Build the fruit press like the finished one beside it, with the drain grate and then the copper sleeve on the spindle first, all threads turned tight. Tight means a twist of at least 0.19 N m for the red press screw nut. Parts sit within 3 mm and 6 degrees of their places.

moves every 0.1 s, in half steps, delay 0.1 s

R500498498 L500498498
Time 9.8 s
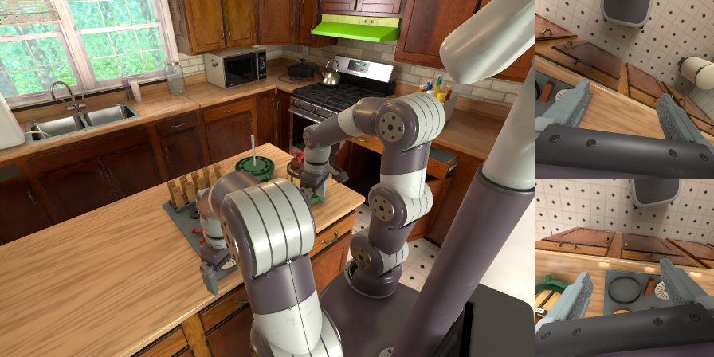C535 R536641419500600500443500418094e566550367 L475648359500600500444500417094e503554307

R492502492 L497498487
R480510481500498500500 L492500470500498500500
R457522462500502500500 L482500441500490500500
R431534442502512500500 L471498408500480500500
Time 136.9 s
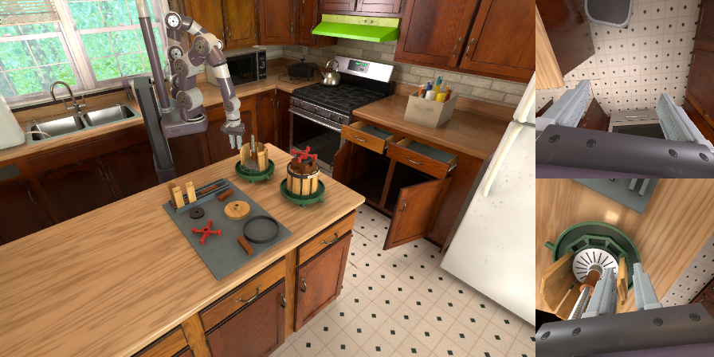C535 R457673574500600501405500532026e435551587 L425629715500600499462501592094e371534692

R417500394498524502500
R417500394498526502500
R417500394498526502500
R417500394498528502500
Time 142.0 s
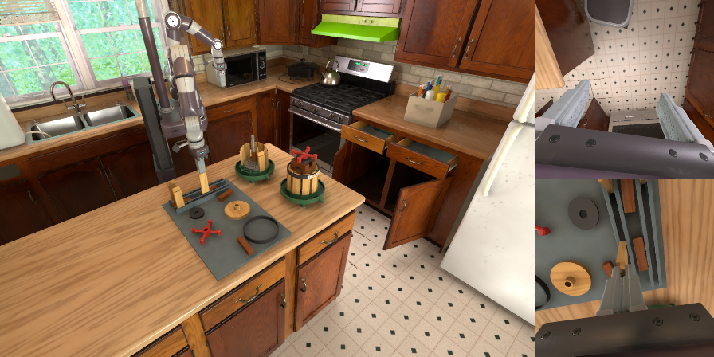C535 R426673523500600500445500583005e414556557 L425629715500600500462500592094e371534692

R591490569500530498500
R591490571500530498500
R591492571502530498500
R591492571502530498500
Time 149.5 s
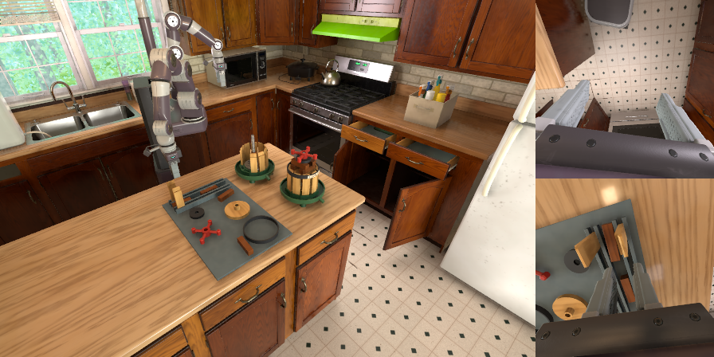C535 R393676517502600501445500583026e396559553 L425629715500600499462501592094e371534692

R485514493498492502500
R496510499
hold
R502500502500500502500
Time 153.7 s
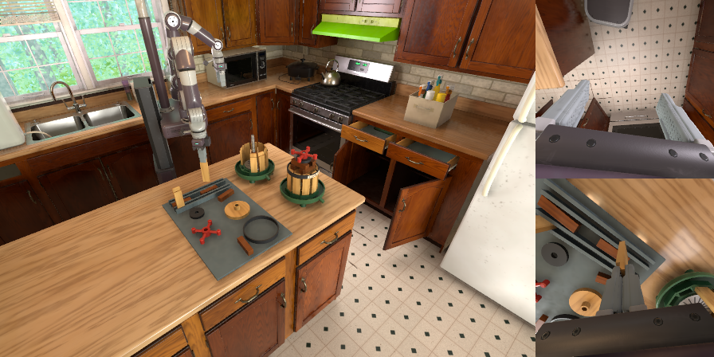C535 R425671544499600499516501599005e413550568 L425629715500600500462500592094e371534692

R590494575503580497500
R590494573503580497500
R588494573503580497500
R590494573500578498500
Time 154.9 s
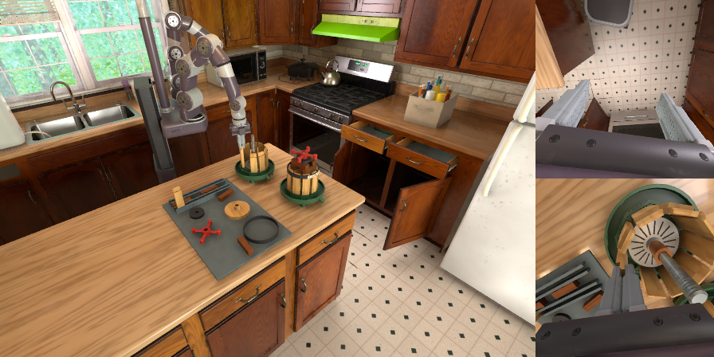C535 R465672575499600500595501532005e438551587 L425629715500600500462501592094e371534692

hold
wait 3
R498500500
hold
hold
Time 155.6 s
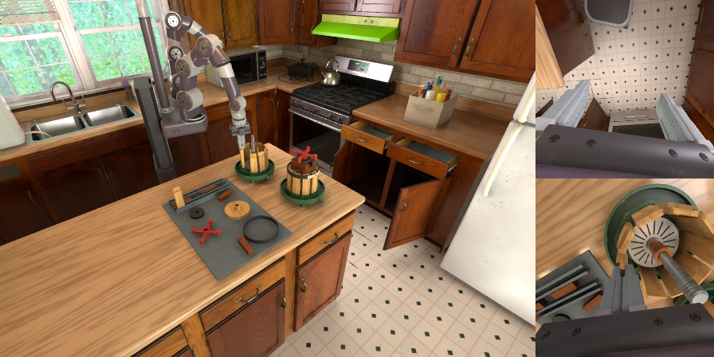C535 R465672575499600500595500532005e438552587 L425629715500600500462501592094e371534692

R498498500
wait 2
R498502500
R496504499
R498508502
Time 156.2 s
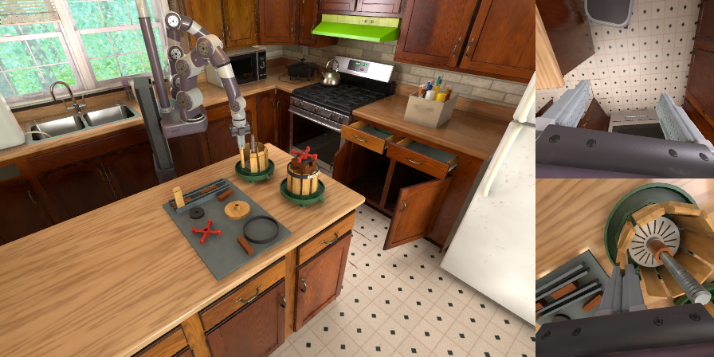C535 R465673575499600501595500532005e438552586 L425629715500600500462501592094e371534692

R498510502
R498510500
R498508500
R500510502
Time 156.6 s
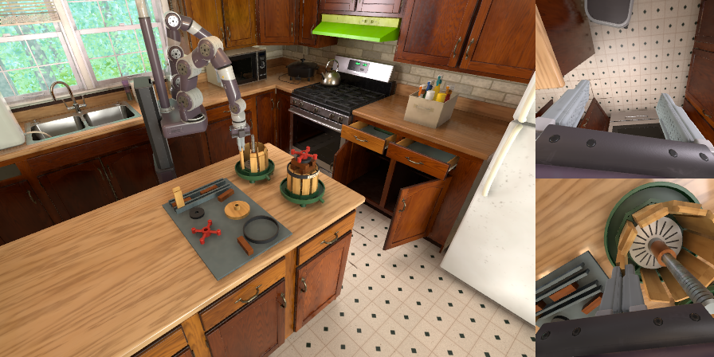C535 R465675575499600501595501532005e440553586 L425629715500600500462501592094e371534692

R500510502
R498510500
R498510500
R498510502
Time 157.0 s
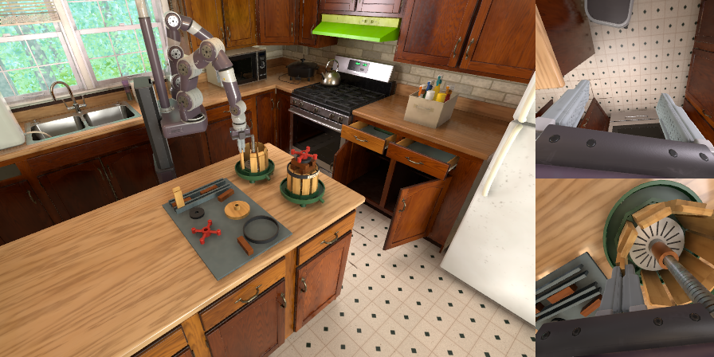C535 R465678575499600501595500532005e442555585 L425629715500600500462501592094e371534692

R498508502
R498506502
hold
hold
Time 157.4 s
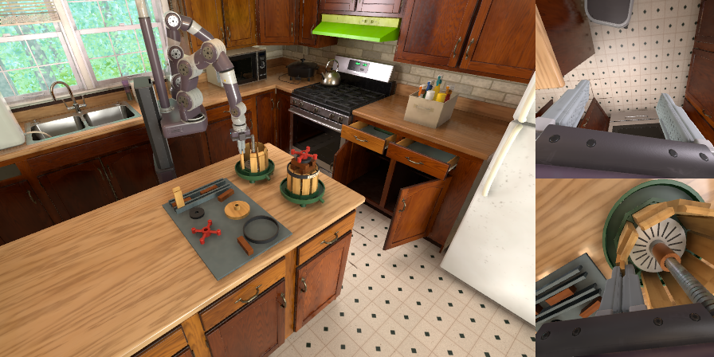C535 R465679575499600500595500532005e443556584 L425629715500600500462501592094e371534692

R500504500500500500500
hold
R500498500
hold
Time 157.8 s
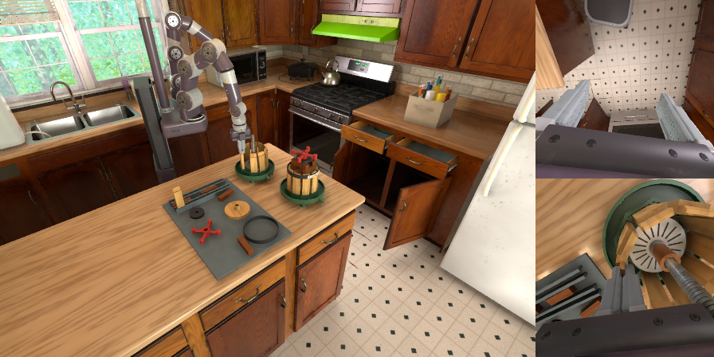C535 R465679575499600500595501532005e443556585 L425629715500600499462501592094e371534692

hold
hold
hold
hold
R498500500500500500521
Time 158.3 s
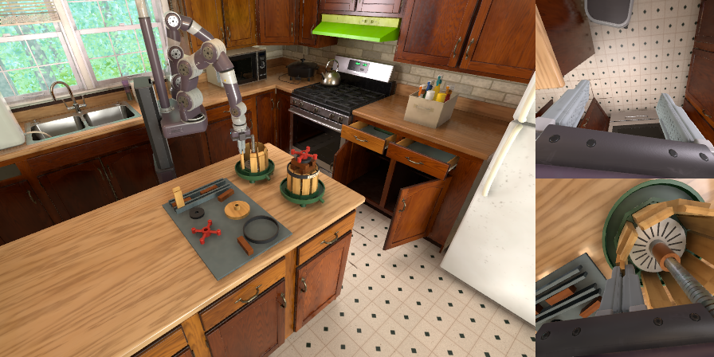C535 R465679575499600500595501532005e443556584 L425629715500600500462501592094e371534692

hold
R498498502
hold
hold
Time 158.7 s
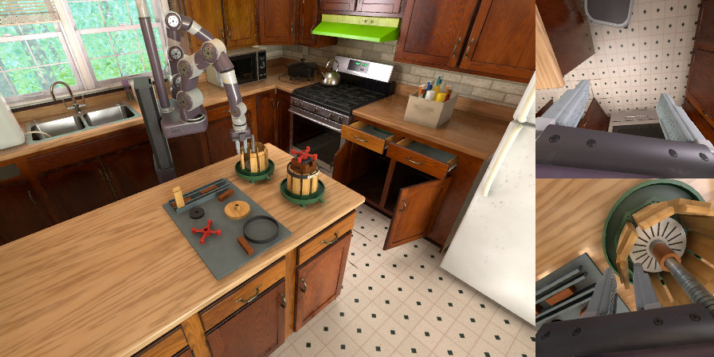C535 R465679575499600500595501532026e443556584 L425629715500600500462501592094e371534692

R498492502
R498484500
R491472494
R483462484
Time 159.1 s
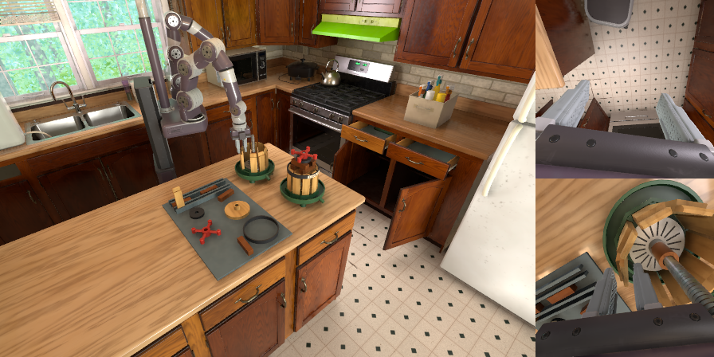C535 R465677575499600500595501532026e442555585 L426629715500600500462501592094e371534692

R462470461500494500500
R439486435500486500500
R421496415500468500500
R412500405500448500500
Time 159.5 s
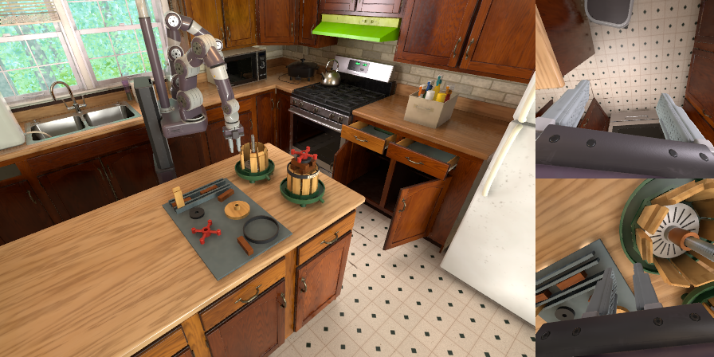C535 R456672565500600501592500539026e434551582 L425629715500600499462501592094e371534692

R407500402498434502500
R407500402498426502500
R407500402498422502500
R407500404498422502500
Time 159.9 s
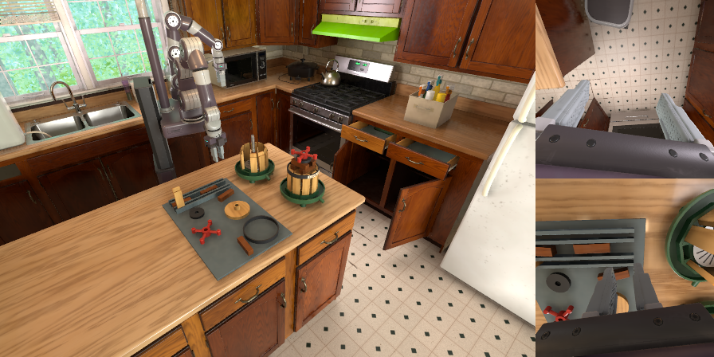C535 R437672544501600501563498577026e423551570 L425629715500600499462501592094e371534692

R405502403498420502500
R407502402497420503500
R407506402497420503500
R407508402498422502500
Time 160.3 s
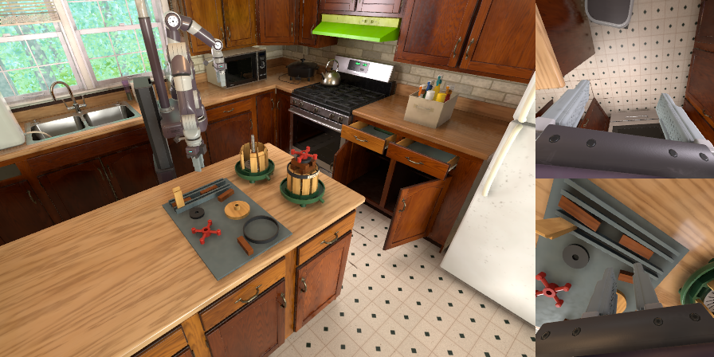C535 R418673524501600501511498599026e412554559 L425629715500600499462501592094e371534692

R412512409498422502500
R420514417498422502500
R440514438498432502500
R462514461498446502500
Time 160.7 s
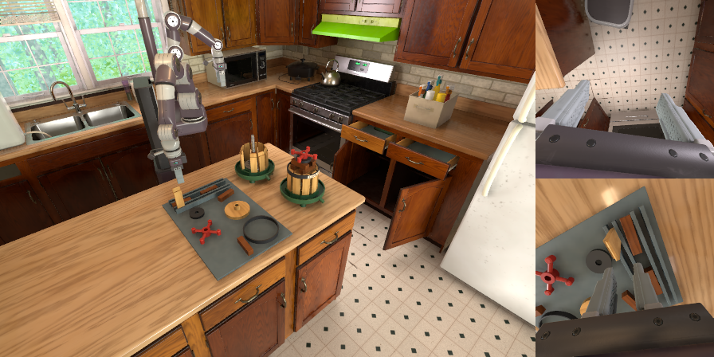C535 R401676505501600502457499590026e402562548 L425629715500600499462501592094e371534692

R482514482498466502500
R493512494498484502500
hold
hold
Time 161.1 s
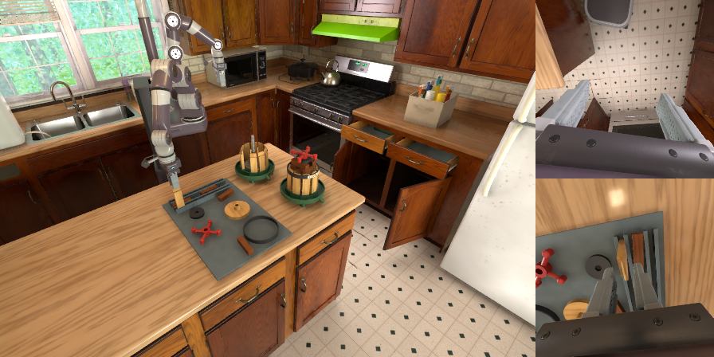C535 R397679501500600501439499579026e399566544 L425629715500600500462501592094e371534692

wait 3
R502498502
hold
R501498504
R501498504
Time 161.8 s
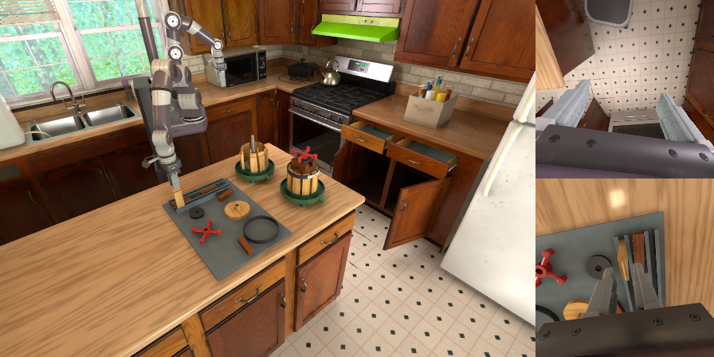C535 R397679501500600501439499579026e399566544 L425629715500600500462500592094e371534692

hold
hold
R500504502
R500510502
R500518502
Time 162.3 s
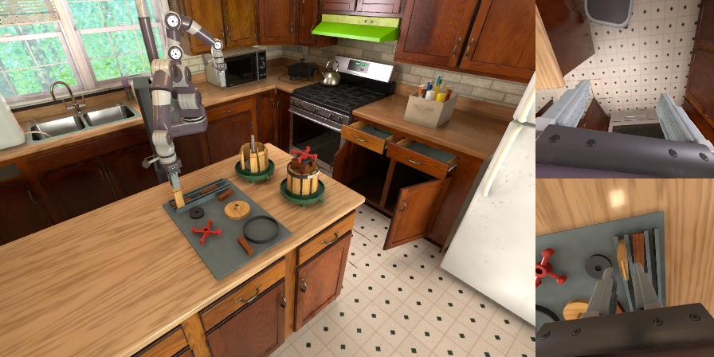C535 R398679501500600501439499579026e399566543 L425629715500600500462500592094e371534692

R502524502
R501522504
R501512504
hold
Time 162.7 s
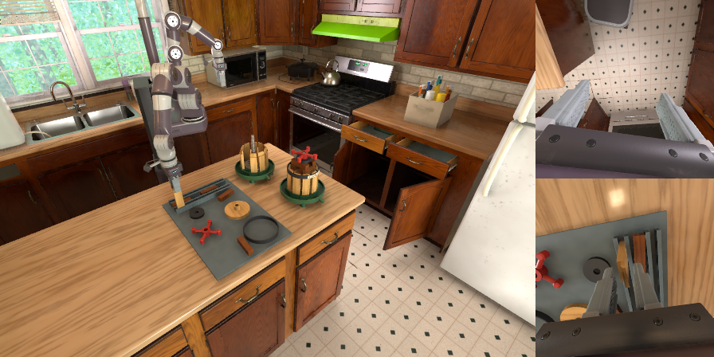C535 R398684501500600501439499579026e399569541 L425629715500600500462500592094e371534692

R499498504500500500474
R500498502
hold
hold
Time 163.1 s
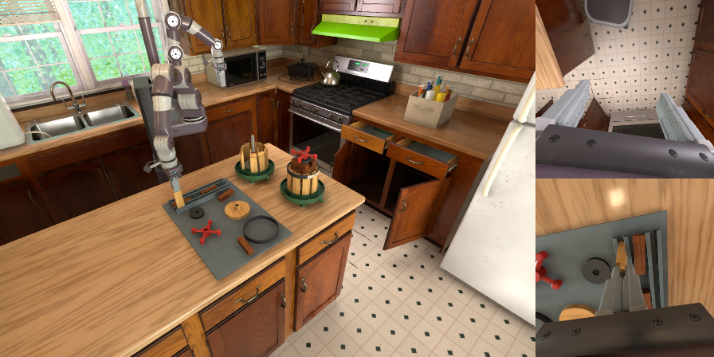C535 R398684502500600501439499579005e399570541 L425629715500600500462501592094e371534692

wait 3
R499496504
R501492504
R505478507
R510466510
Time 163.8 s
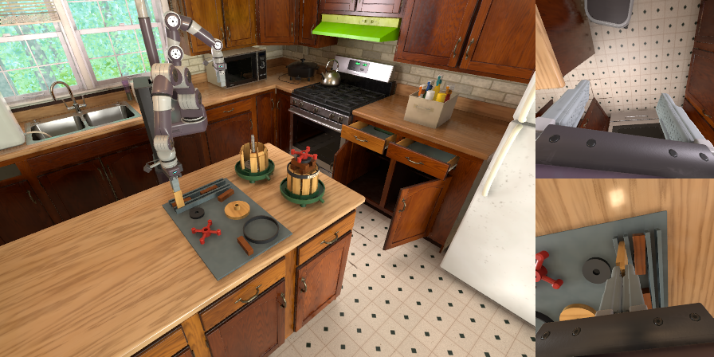C535 R398684502500600501439499579005e399569541 L425629715500600500462500592094e371534692

R520460519
R533460528
R550468542500506500500
R566478555500514498500
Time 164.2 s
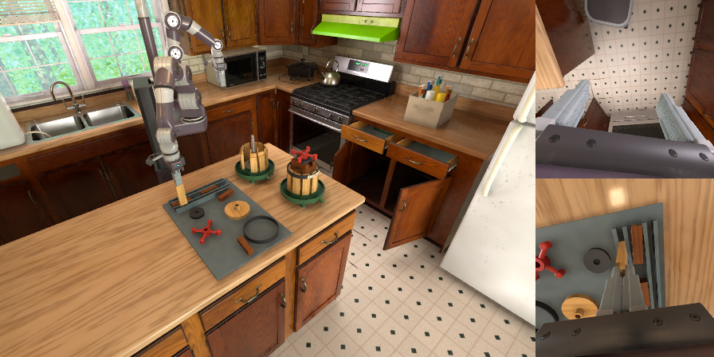C535 R402677505500600501439500579005e402563546 L425629715500600500462500592094e371534692

R578484566500528498500
R584486574500542498500
R586488576500548498500
R585490578500552498500
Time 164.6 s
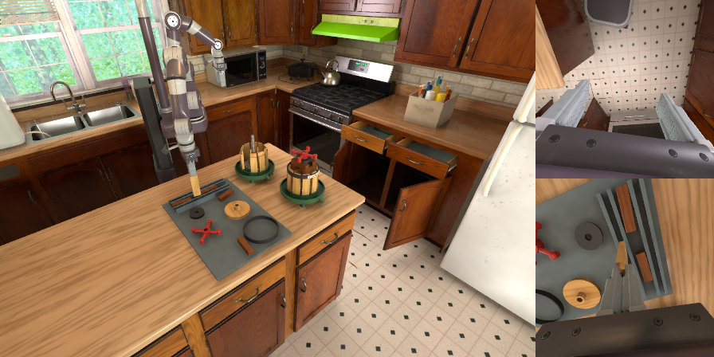C535 R417673517500600500455500590005e410557555 L425629715500600500462500592094e371534692

R587490579502554498500
R588492577502554498500
R586492574502552498500
R586494576500552498500
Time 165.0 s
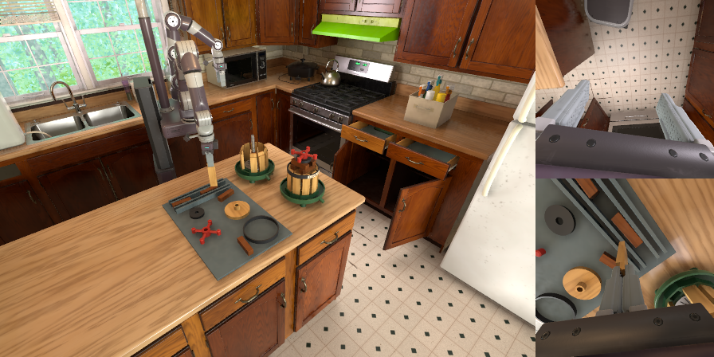C535 R435671533500600500492500600005e420553564 L425629715500600500462500592094e371534692

R586494576500552498500
R586494576501554496500
R586492576503552497500
R582494575503550497500
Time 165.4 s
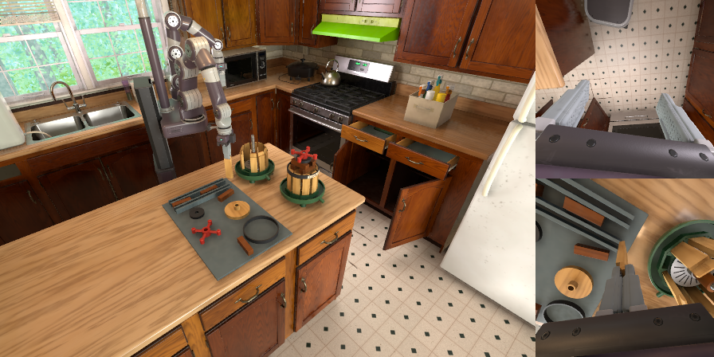C535 R453670549500600499530501595005e430552573 L425629715500600500462500592094e371534692

R571498569502540498500
R556502560502528500500
R539508546502514500500
R524512532
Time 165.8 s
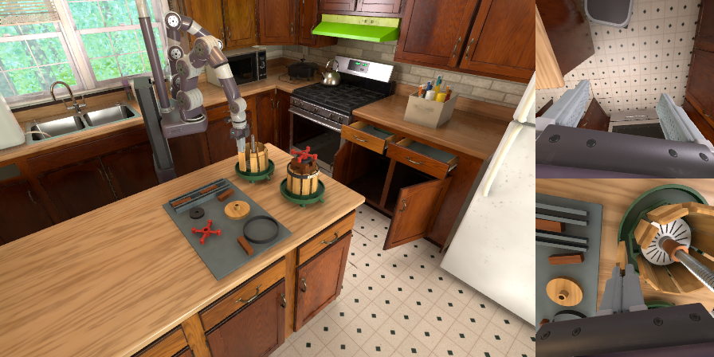C535 R468670563499600500556501583005e438552581 L425629715500600500462500592094e371534692

R511510517502502498500
R503504507
hold
hold
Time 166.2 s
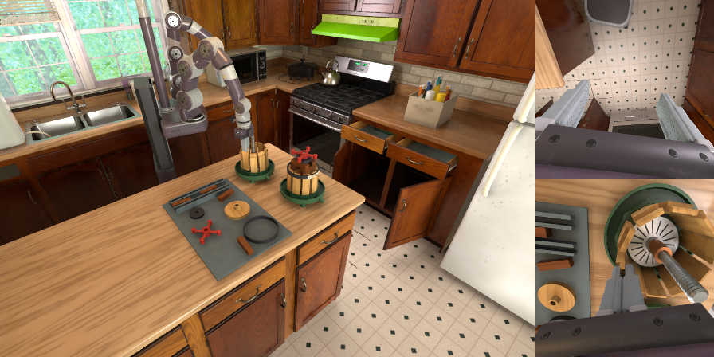C535 R471672567499600501558500581005e441554582 L426629715500600500462501592094e371534692

hold
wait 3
R496498499
hold
hold
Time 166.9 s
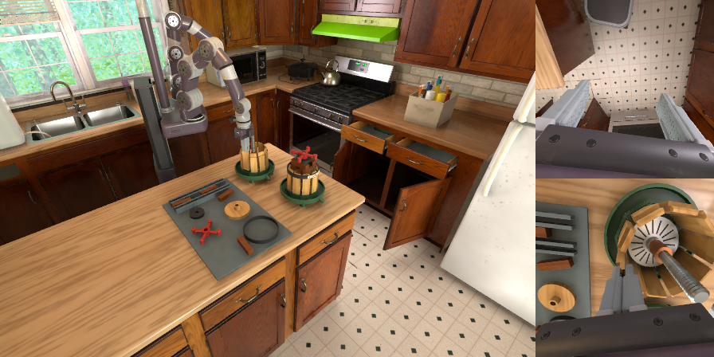C535 R471672567500600501558500582005e441554582 L425629715500600500462501592094e371534692

hold
R498500502
R498502502498500500500
R498504502
R498508502
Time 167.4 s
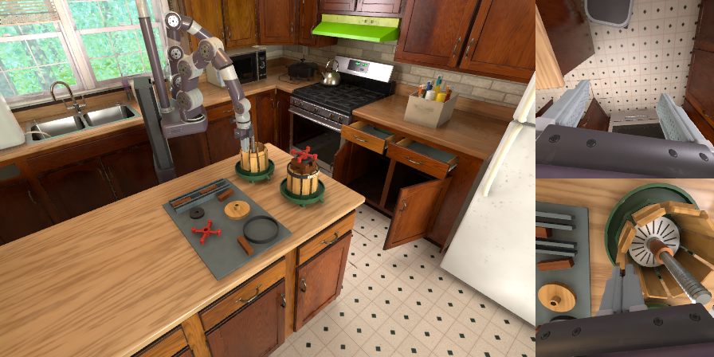C535 R471673567500600500558500582005e441554582 L425629715500600500462501592094e371534692

R498510502500500498500
R498510500
R498510500
R500510502
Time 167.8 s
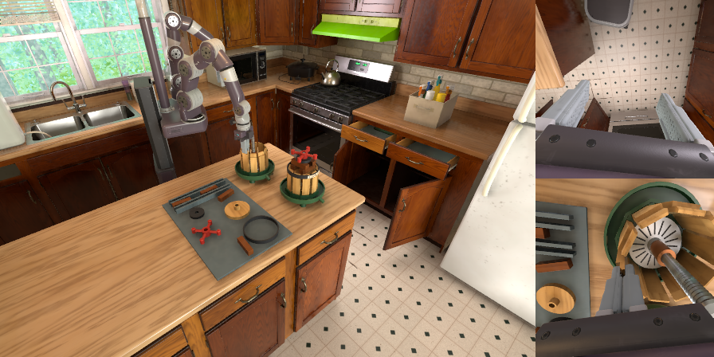C535 R471675567500600500558500582005e442555582 L425629715500600500462501592094e371534692

R500508502
R498508502
R498510502
R498510502
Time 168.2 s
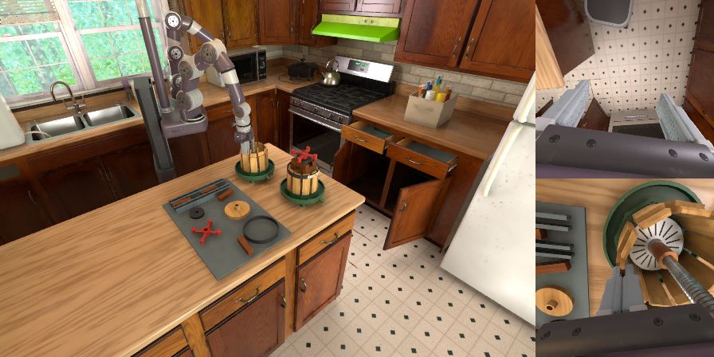C535 R471677567500600500558500582005e443557581 L425629715500600500462501592094e371534692

R498510500
R498506500
R500502502
hold
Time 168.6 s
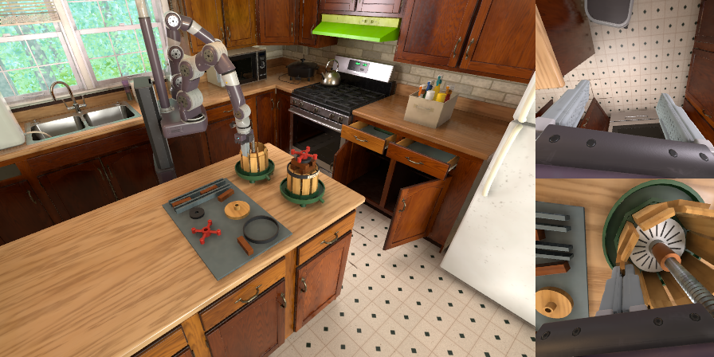C535 R471679567500600500558500581005e445558580 L425629715500600500462501592094e371534692

hold
R500498500500500500500
hold
hold
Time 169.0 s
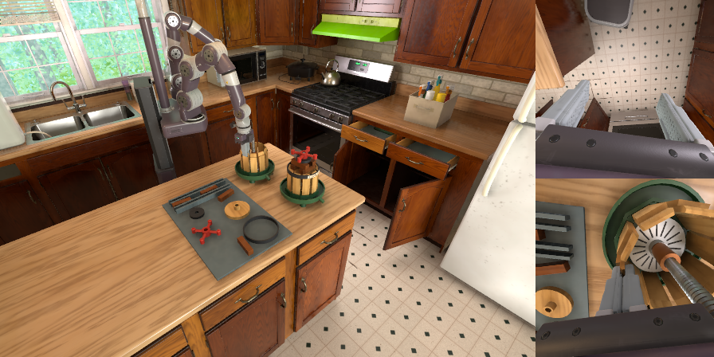C535 R471679567500600500558500582005e445558580 L425629715500600500462501592094e371534692

hold
R498498502500500500521
hold
hold
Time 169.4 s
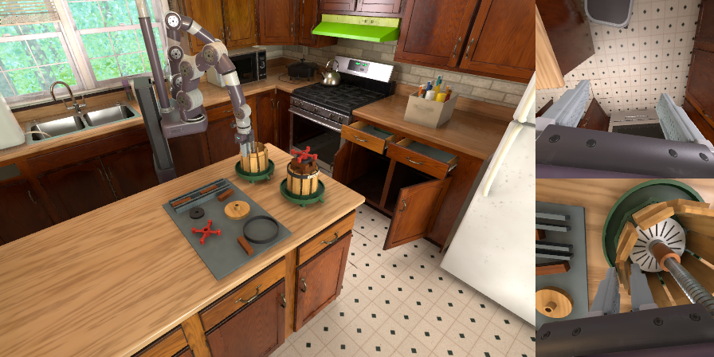C535 R471679567500600500558500581026e445558580 L425629715500600500462501592094e371534692

hold
hold
R498496502
R498490502
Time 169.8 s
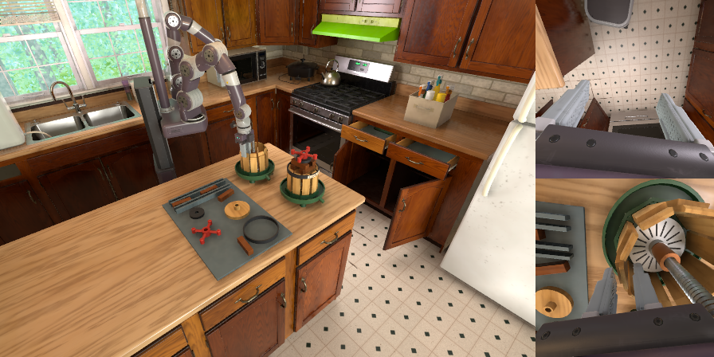C535 R471679567500600500558500581026e445558580 L425629715500600500462501592094e371534692

R498474502
R496458499
R495456495
R497468485500502500500
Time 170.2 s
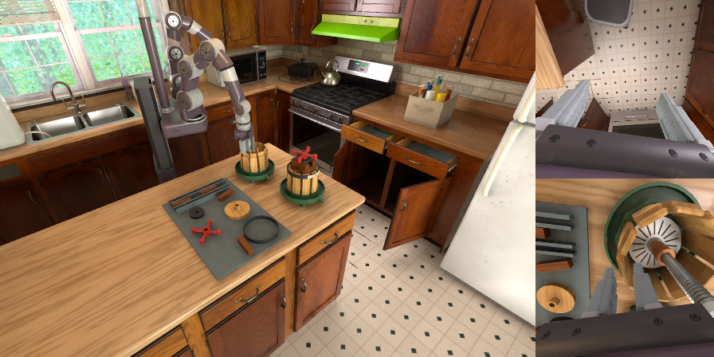C535 R471673567500600500558500581026e442555582 L426629715500600500462500592094e371534692

R498480461500506500500
R497488432500510500500
R496494407500516500500
R495498392500520500500
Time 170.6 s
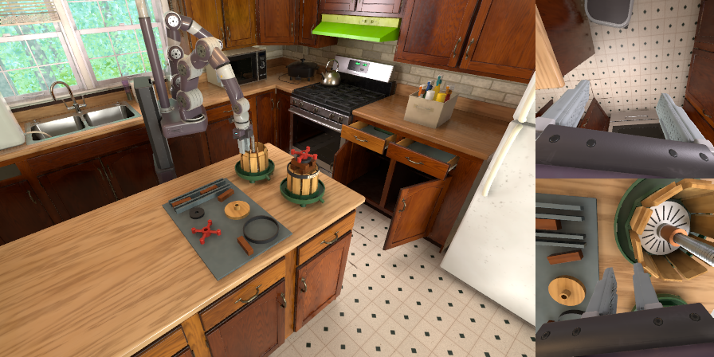C535 R471669557500600500562500578026e439553579 L425629715500600499462501592094e371534692

R492502386500522500500
R491510385498522500526
R490518387498522500500
R487528391498524502500
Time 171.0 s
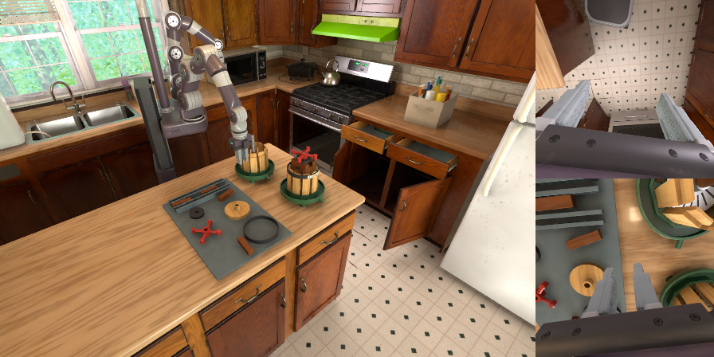C535 R470671533500600501574499568040e438559566 L425629715500600499462501592094e371534692

R484540394498524502500
R481552400498522500500
R480562405498522500500
R479570411498522500500
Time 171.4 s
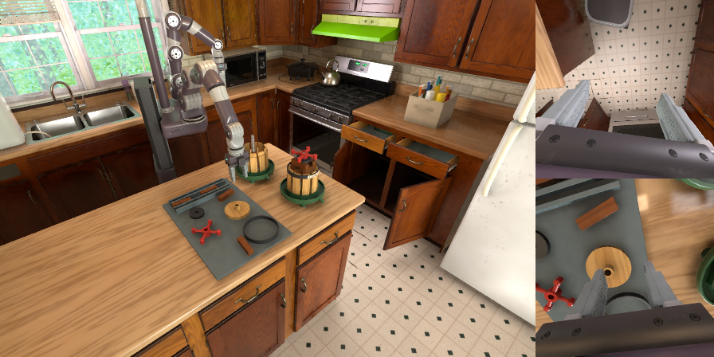C535 R466680511500600502584499554052e439570551 L425629715500600499462501592094e371534692

R483570431496522501500
R488568452496520501500
R493562474496514499500
R496556489498510500500
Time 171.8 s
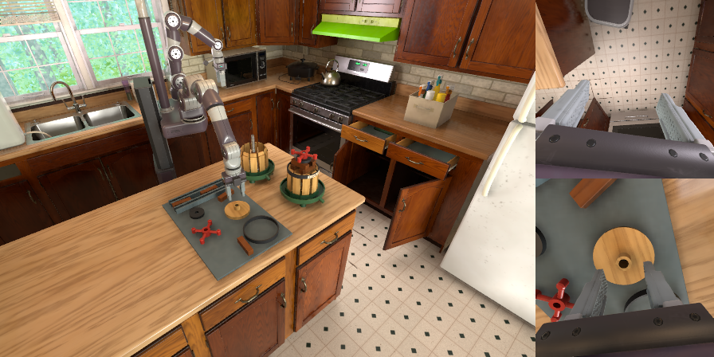C535 R464695497499600501591500541052e438587540 L425629715500600500462501592094e371534692

R498540500
R500522502
R500508502
hold
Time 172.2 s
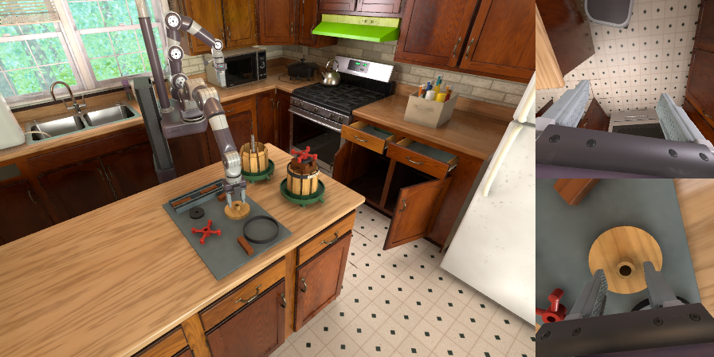C535 R463702497499600501592500538052e439594538 L425629715500600500462501592094e371534692

R500498502
hold
hold
R500502502
R498510502
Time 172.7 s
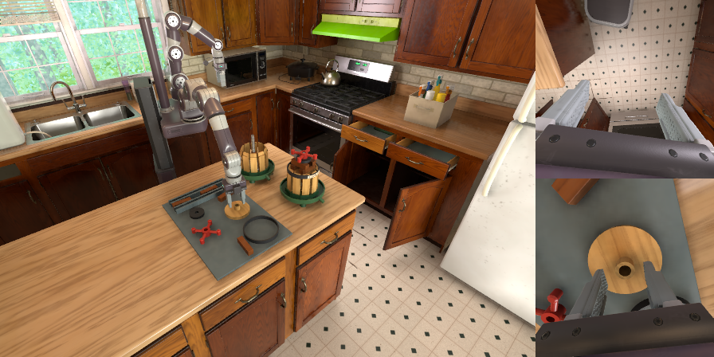C535 R464702497500600501592500539052e439595538 L425629715500600500462500592094e371534692

R498518502
R499526504498500498500
R499522504
R500512502
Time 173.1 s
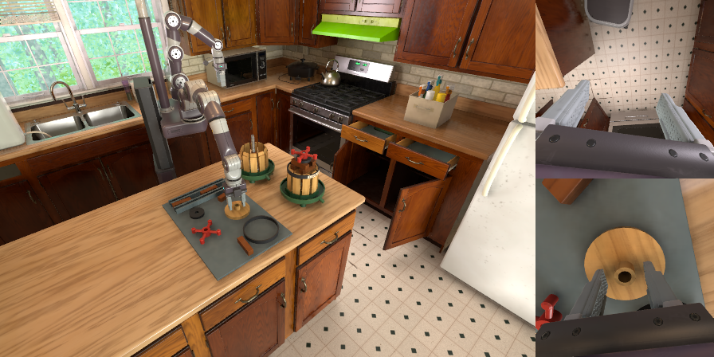C535 R464707497500600500592500539052e439597537 L425629715500600500462501592094e371534692

R498504502
hold
hold
R500496500500500500460
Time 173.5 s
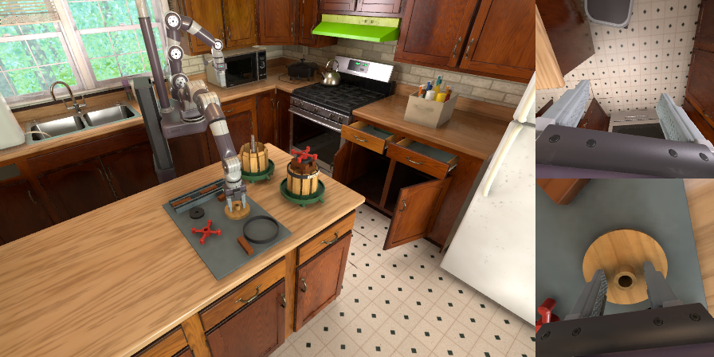C535 R463708497500600500592499539052e439599537 L425629715500600500462501592094e371534692

R500496500500500500460
R500498502500500500460
R498498502500500500473
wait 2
R500498502
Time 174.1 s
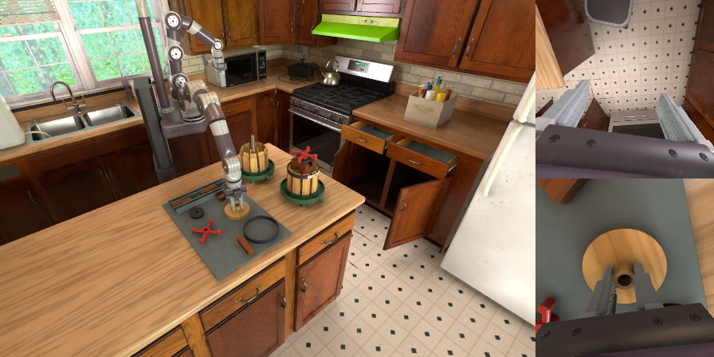C535 R463708497500600500592500539027e439599537 L425629715500600500462500592094e371534692

R500490502
R500480502
R499464504
R498450508500498500500
R503434521500492500500
